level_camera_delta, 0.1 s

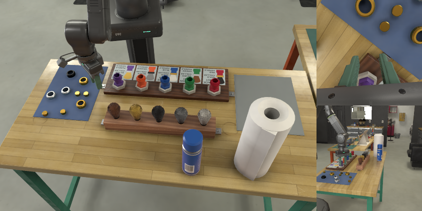R -279 722 721, 0 100 0, -59 0 81, 34. Camera 1566, -5 77 64, 100 6 0

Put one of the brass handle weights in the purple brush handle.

R458517501499512501500
